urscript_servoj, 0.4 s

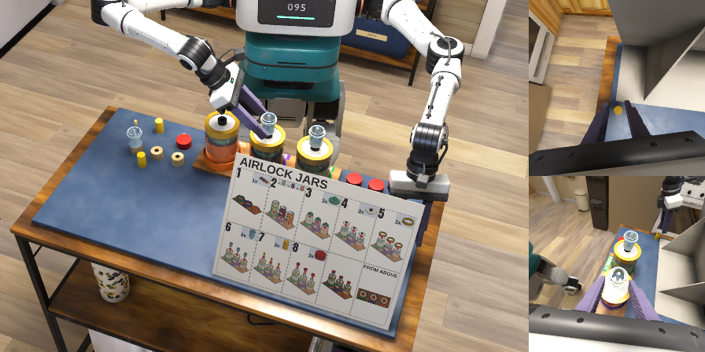R joints 105 52 -98 108 -57 56 145, 453 -70 190, 6 65 -75, 99 -11 -1, 54. L joints 93 27 -96 47 89 -70 18, 712 282 91, 34 -1 -94, -4 -100 0, 37. Torso joints 377. Base. Camera 1689 -67 1318, -69 0 -73, -4 100 4
servoj([1.8381, 0.9074, -1.7111, 1.8827, -0.9949, 0.9779, 2.5268]) # right
rq_move(148) # right
servoj([1.6266, 0.4763, -1.6720, 0.8129, 1.5536, -1.2166, 0.3094]) # left
rq_move(182) # left
set_torso([0.377])
set_base([0.000, 0.000, 0.0000])

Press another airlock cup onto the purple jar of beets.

servoj([2.0395, 0.6256, -1.7592, 1.7299, -1.0433, 1.2761, 2.7433]) # right
servoj([1.6263, 0.4756, -1.6718, 0.8114, 1.5541, -1.2165, 0.3084]) # left
set_base([0.000, 0.000, -0.0002])
